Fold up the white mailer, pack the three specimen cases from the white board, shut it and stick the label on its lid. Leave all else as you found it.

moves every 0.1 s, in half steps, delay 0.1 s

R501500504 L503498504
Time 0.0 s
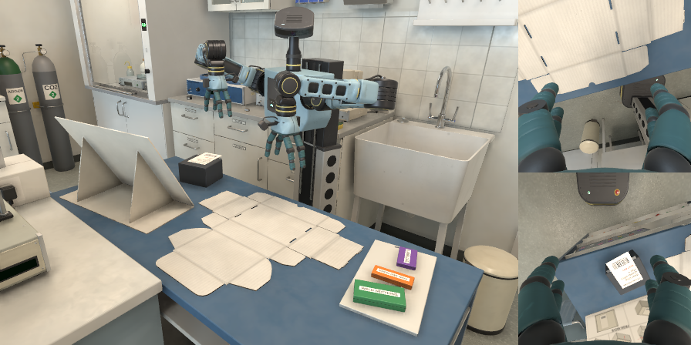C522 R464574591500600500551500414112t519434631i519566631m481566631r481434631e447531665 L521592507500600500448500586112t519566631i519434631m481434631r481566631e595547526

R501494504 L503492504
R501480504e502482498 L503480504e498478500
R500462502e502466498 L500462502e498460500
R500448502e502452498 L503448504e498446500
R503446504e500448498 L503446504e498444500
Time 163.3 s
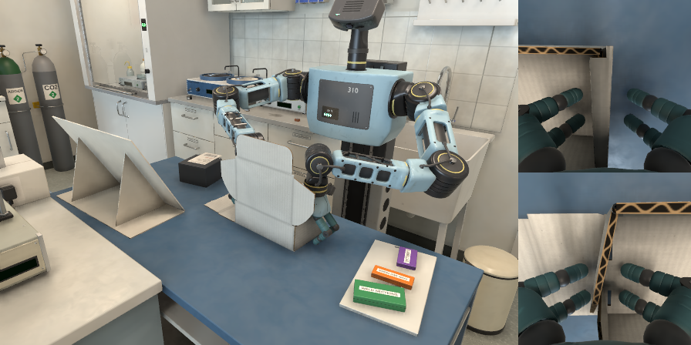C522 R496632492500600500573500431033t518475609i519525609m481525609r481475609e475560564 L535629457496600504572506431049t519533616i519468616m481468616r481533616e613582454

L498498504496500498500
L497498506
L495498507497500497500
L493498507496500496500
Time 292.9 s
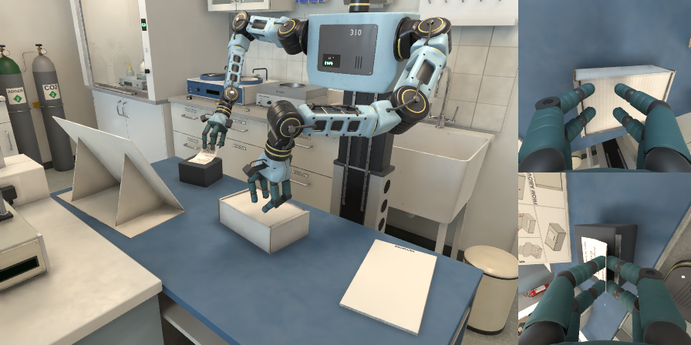C522 R456603573468575442535567566000t519497630i519507630m481507629r481496630e491498644 L505599450483596520438474574024t518520631i519480631m481480631r481519631e588546464

R486388464516498491500
R497394470519498488500i500480489m500481490
R504422480516498491500
R508456488 L506498500
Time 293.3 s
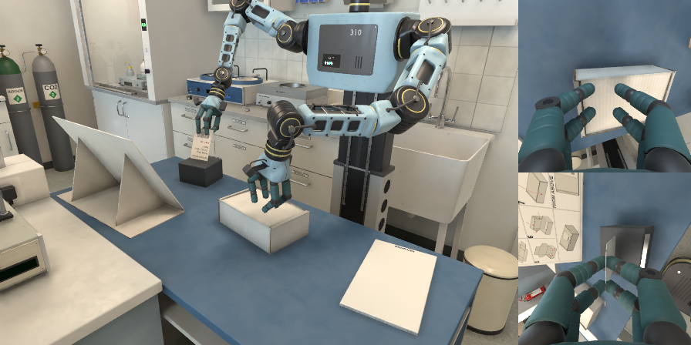C522 R452586568471580448538560570000t519497630i519507630m481507629r481496630e490478635 L505599450483596520438474574024t518520631i519480631m481480631r481519631e588546464

hold
hold
hold
hold
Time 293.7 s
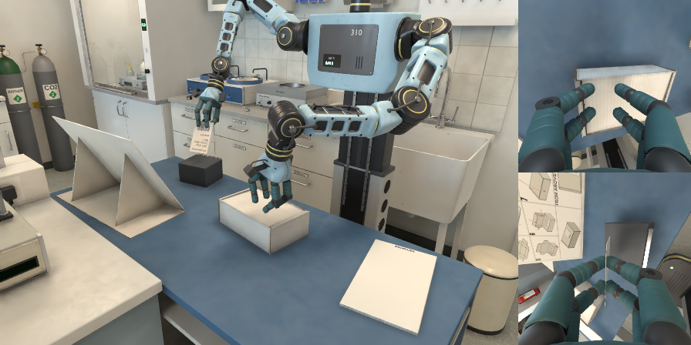C522 R453581566473583451539556573000t519497630i519507630m481507629r481496630e490471629 L506599450483596520438474574024t518520631i519480631m481480631r481519631e588546464

hold
hold
Re500508508
hold
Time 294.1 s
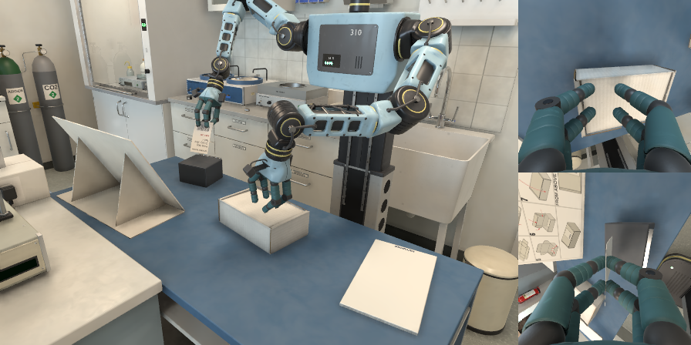C522 R453581566473583451539556573000t519497630i519507630m481507629r481496630e490471629 L505599450483596520438474574024t518520631i519480631m481480631r481519631e588546464

Re502512514
hold
Re502514511
Re504514516
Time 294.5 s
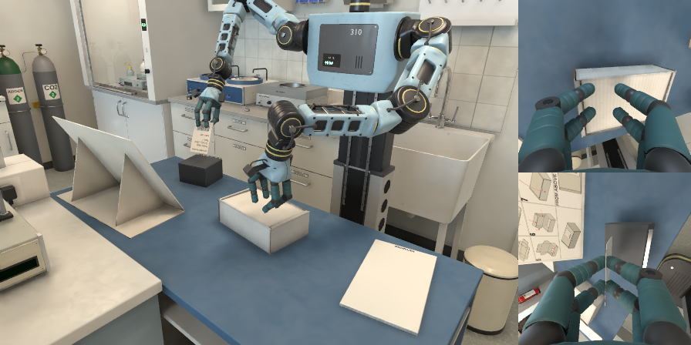C522 R453581567473583451539556573000t519497630i519507630m481507629r481496630e491472631 L505599450483596520438474574024t518520631i519480631m481480631r481519631e588545464

R505498493e502518517
R509500475503506497500e491526511
R515502445504514496500e474540502
R522504409509524492500e451572494
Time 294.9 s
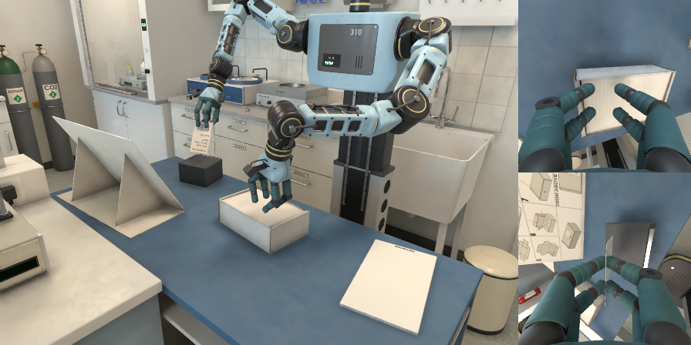C522 R453581565473583451540556573000t519497630i519507630m481507629r481496630e491475634 L506599450483596520438474574024t518520631i519480631m481480631r481519631e588545464

R527506382512532492500
R530504371512536492500
R530502374512538492500
R532500378509536492500e476800454
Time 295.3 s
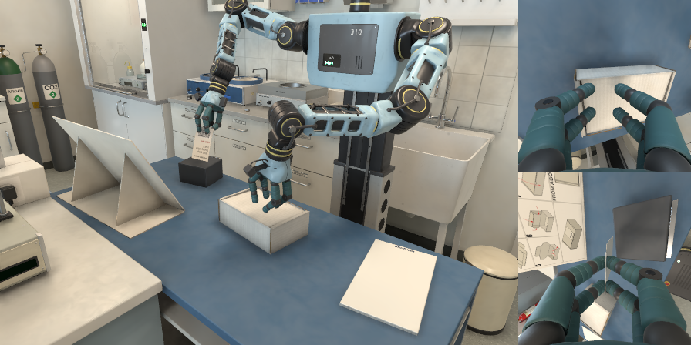C522 R456582549470587460552550569000t519497630i519507630m481507629r481496630e482491633 L506599450483596520438474574024t518520631i519480631m481480631r481519631e588545464

R539498377509532492500e494786402
R554498370506524495500e503730356
R572498363506514497500e502666337
R580496363501508501500e505612337
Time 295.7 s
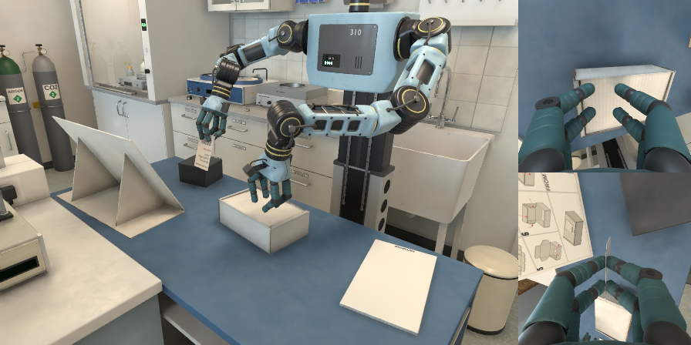C522 R461583530468590470567544561000t519497630i519507630m481507629r481496630e479534623 L505599450483597520438474574024t518520631i519480631m481480631r481519631e588546464

R583496369
R584496376
R585496380498500504500
R585498380
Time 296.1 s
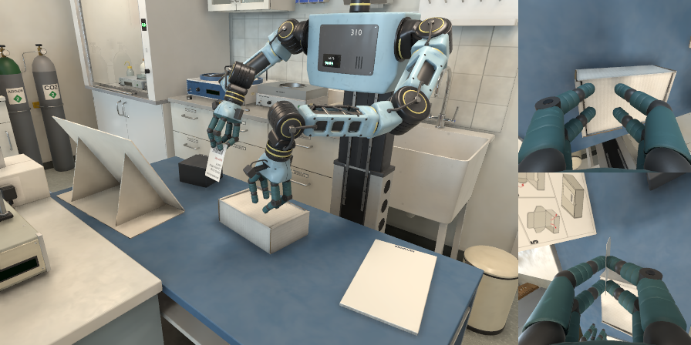C522 R471583512467590473569543559000t519497630i519507630m481507629r481496630e480550598 L506599449483596520438474574024t518520631i519480631m481480631r481519631e588546464

R585498380
R584500379497500503500
R582500380m500482491r500521487
R573512397
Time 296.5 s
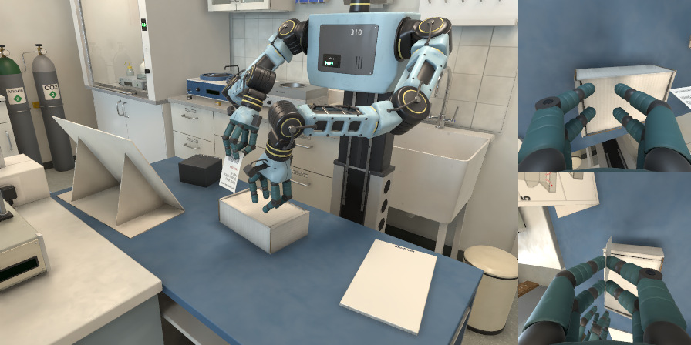C522 R486583490466590473568544558000t519497630i519507630m481507629r481496630e486554576 L506599450483596520438474574024t518520631i519480631m481480631r481519631e588546464

R560528417496498501500
R539538448
R521542475
R516540499494500505500
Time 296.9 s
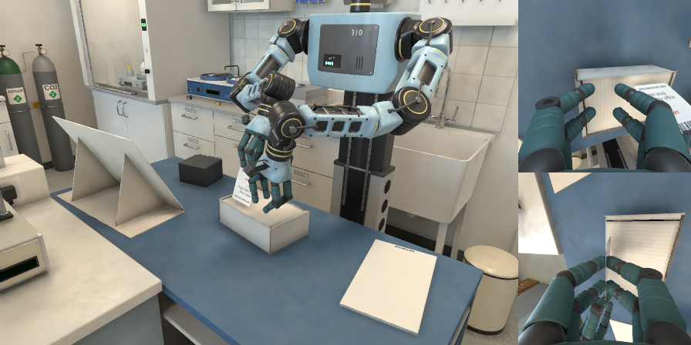C522 R496586475465589472568545558000t519497630i519507630m481507629r481496630e493554562 L506599449483596520438473574024t518520631i519480631m481480631r481519631e588546464

R518536516490500510500e512524525 L500498506
R529540528482500519500e520536542 L489504521496500496500
R538544535478500526500e524542552 L476510542490500493500
R542552537475500529500 L459520571485500487500
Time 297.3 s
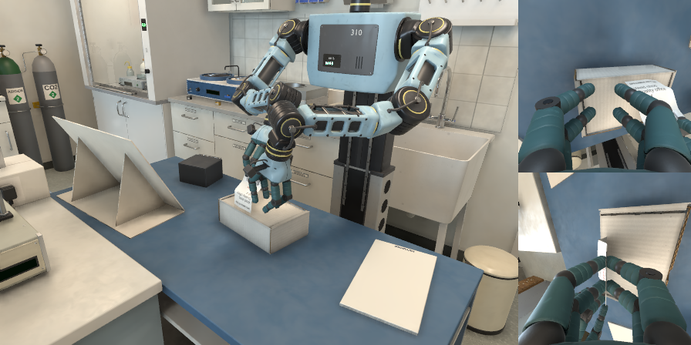C522 R499592475461586468565551556000t519497630i519508630m481507630r481497630e495557564 L505599450483597520437474574024t518520631i519480631m481480631r481519631e588546464

R540558537475498529500 L447526593478500482500
R530558529478498523500 L444532604474500478500
R520552519484498518500 L448536603471500478500
R511536512490500512500 L466534578478500482500
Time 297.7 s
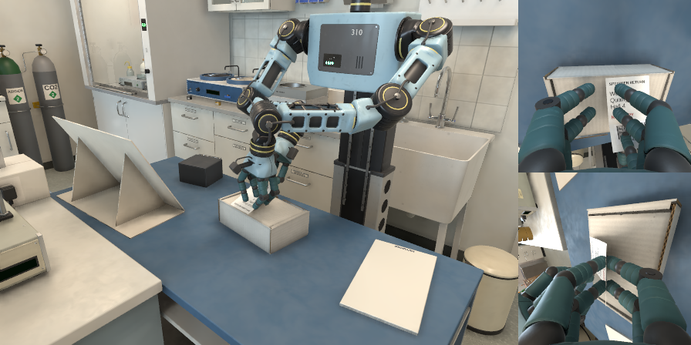C522 R504601480449574457556567548000t519497630i519508630m481508630r481497630e498563572 L498603462492599511436487576024t518520631i519480631m481480631r481519631e578544471

L484532548
L496526520
L503520506497500500500
Rm500480489 L504514502
